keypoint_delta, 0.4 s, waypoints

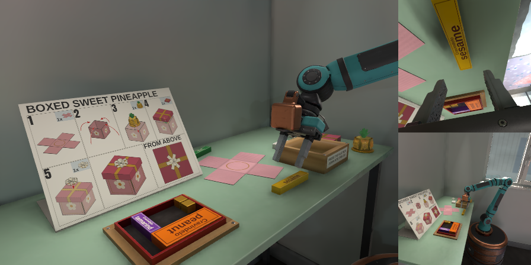R 221 256 675, -42 84 -35, 64 0 -77, 56. Camera 335, -1 24 97, 100 5 0

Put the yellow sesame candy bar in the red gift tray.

R522505517504503502504503502
